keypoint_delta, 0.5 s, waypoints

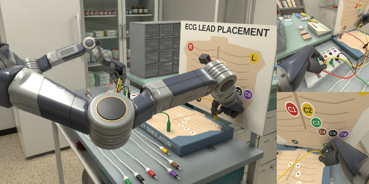R 259 327 783, -20 82 54, 94 1 35, 1, tips 14 35 124, 16 57 126, 7 44 67, -10 42 59, -22 40 54. L -87 326 1132, 15 82 -55, -96 0 -27, 0, tips 14 -36 125, 16 -58 126, 7 -44 67, -10 -42 60, -22 -40 54. Base. Camera 422, 0 31 95, 100 1 0

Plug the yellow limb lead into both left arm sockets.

R501505499502497505494497501t501506498i501494498m500500499r500500500l501501499 L498515513505481477505481477t501492498i501506498m500500500r500500499l500500500 B500500500
